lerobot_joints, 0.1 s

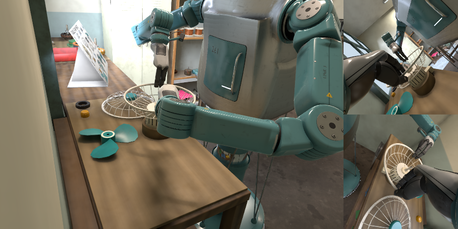R joints 61 45 -62 142 60 -85 18, 331 -105 145, 1 -17 -98, 39 91 -15, 1, tips 15 38 125, 21 53 125, 4 55 125. L joints 45 40 -42 93 -55 76 97, 407 96 138, -15 -61 -78, 29 73 -62, 9, tips 15 -35 124, 21 -58 125, 4 -58 125. Torso joints 278. Base. Camera 684 630 440, -44 -77 -46, -89 46 6
{"right_j1.pos": 61.0, "right_j2.pos": 44.7, "right_j3.pos": -61.5, "right_j4.pos": 142.5, "right_j5.pos": 60.2, "right_j6.pos": -85.0, "right_j7.pos": 17.6, "right_grip.pos": 1, "right_thumb_x.pos": 14.9, "right_thumb_y.pos": 38.1, "right_thumb_z.pos": 124.6, "right_index_x.pos": 20.5, "right_index_y.pos": 53.5, "right_index_z.pos": 125.5, "right_middle_x.pos": 3.8, "right_middle_y.pos": 54.9, "right_middle_z.pos": 125.3, "left_j1.pos": 44.6, "left_j2.pos": 40.1, "left_j3.pos": -42.3, "left_j4.pos": 92.8, "left_j5.pos": -54.8, "left_j6.pos": 76.3, "left_j7.pos": 96.6, "left_grip.pos": 9, "left_thumb_x.pos": 15.4, "left_thumb_y.pos": -34.8, "left_thumb_z.pos": 124.5, "left_index_x.pos": 21.1, "left_index_y.pos": -58.3, "left_index_z.pos": 125.1, "left_middle_x.pos": 4.2, "left_middle_y.pos": -58.3, "left_middle_z.pos": 125.0, "t1.pos": 278.5, "forward.pos": 0.0, "left.pos": 0.0, "turn_left.pos": 0.0}

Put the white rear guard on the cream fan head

{"right_j1.pos": 60.3, "right_j2.pos": 44.9, "right_j3.pos": -62.0, "right_j4.pos": 142.3, "right_j5.pos": 59.2, "right_j6.pos": -84.3, "right_j7.pos": 17.2, "right_grip.pos": 0, "right_thumb_x.pos": 16.3, "right_thumb_y.pos": 50.9, "right_thumb_z.pos": 120.4, "right_index_x.pos": 20.0, "right_index_y.pos": 43.6, "right_index_z.pos": 121.5, "right_middle_x.pos": 4.1, "right_middle_y.pos": 51.8, "right_middle_z.pos": 123.5, "left_j1.pos": 44.3, "left_j2.pos": 39.9, "left_j3.pos": -42.5, "left_j4.pos": 92.3, "left_j5.pos": -55.1, "left_j6.pos": 76.3, "left_j7.pos": 95.9, "left_grip.pos": 8, "left_thumb_x.pos": 14.4, "left_thumb_y.pos": -35.7, "left_thumb_z.pos": 124.5, "left_index_x.pos": 21.1, "left_index_y.pos": -58.3, "left_index_z.pos": 125.1, "left_middle_x.pos": 4.2, "left_middle_y.pos": -58.4, "left_middle_z.pos": 125.0, "t1.pos": 278.5, "forward.pos": -0.1, "left.pos": -0.2, "turn_left.pos": 0.0}
